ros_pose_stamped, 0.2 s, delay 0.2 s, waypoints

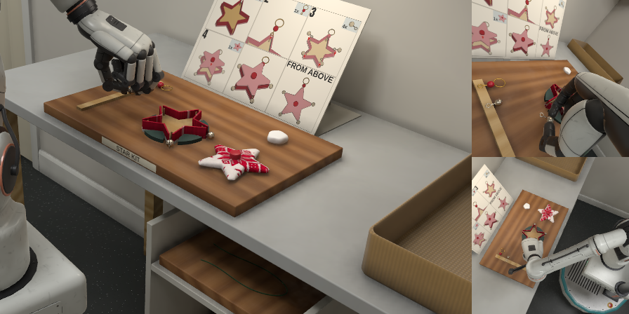R 524 269 66, 7 -4 -100, 62 -78 7, 2, tips 24 50 154, 26 82 157, 9 63 94, -14 59 84, -30 58 76. Camera -249 -832 656, 62 62 -47, 73 -67 8
pose: {position: {x: 0.5245, y: 0.2694, z: 0.0664}, orientation: {x: 0.943, y: 0.331, z: 0.026, w: 0.028}}
gripper: {position: 0.0016}
thumb: {thumb_x: 0.0243, thumb_y: 0.0496, thumb_z: 0.1541}
index: {index_x: 0.0255, index_y: 0.0820, index_z: 0.1569}
middle: {middle_x: 0.0091, middle_y: 0.0631, middle_z: 0.0944}
ring: {ring_x: -0.0138, ring_y: 0.0592, ring_z: 0.0842}
little: {little_x: -0.0303, little_y: 0.0577, little_z: 0.0760}

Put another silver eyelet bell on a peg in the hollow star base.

pose: {position: {x: 0.4975, y: 0.2231, z: 0.0639}, orientation: {x: 0.998, y: -0.043, z: 0.003, w: 0.036}}
gripper: {position: 0.0002}
thumb: {thumb_x: 0.0243, thumb_y: 0.0515, thumb_z: 0.1547}
index: {index_x: 0.0256, index_y: 0.0789, index_z: 0.1550}
middle: {middle_x: 0.0090, middle_y: 0.0631, middle_z: 0.0943}
ring: {ring_x: -0.0139, ring_y: 0.0589, ring_z: 0.0844}
little: {little_x: -0.0294, little_y: 0.0572, little_z: 0.0766}
